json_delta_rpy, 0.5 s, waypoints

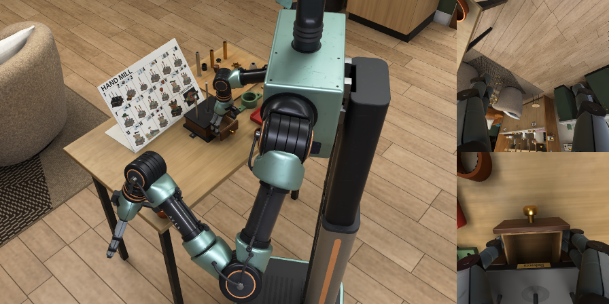R 343 -427 50, 0 0 -100, 54 84 0, 81, tips 0 -50 145, 12 48 147, -12 48 147. L 469 332 395, 44 8 -89, -18 98 0, 126, tips 0 75 145, 12 -74 147, -12 -74 147. Base. Camera 50 945 1382, 14 -67 -73, -98 -18 -2

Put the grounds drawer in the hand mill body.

{"right": {"position": {"x": 3.9, "y": -1.2, "z": 0.3}, "rotation": {"roll": -0.1, "pitch": -0.1, "yaw": 0.0}, "grip": 0.53, "thumb": {"thumb_x": 0.0, "thumb_y": 10.0, "thumb_z": 0.0}, "index": {"index_x": 0.0, "index_y": -8.0, "index_z": 0.0}, "middle": {"middle_x": 0.0, "middle_y": -8.0, "middle_z": 0.0}}, "left": {"position": {"x": -0.2, "y": 0.3, "z": -0.1}}}
